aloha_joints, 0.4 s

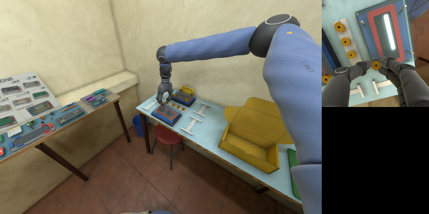R joints 109 11 -112 88 -73 19 38, 807 59 66, -1 0 -100, -62 78 0, 15, tips 0 -20 176, 15 16 177, -15 19 177. Torso joints 555. Base. Camera 141 7 581, 76 10 -64, 12 -99 0
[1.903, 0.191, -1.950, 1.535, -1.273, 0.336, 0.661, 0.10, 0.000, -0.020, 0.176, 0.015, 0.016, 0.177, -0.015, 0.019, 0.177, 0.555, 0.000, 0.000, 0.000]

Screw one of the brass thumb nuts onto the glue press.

[1.848, 0.205, -1.863, 1.521, -1.354, 0.278, 1.429, 0.00, 0.000, -0.015, 0.174, 0.015, 0.012, 0.176, -0.015, 0.015, 0.176, 0.555, 0.000, 0.000, 0.000]
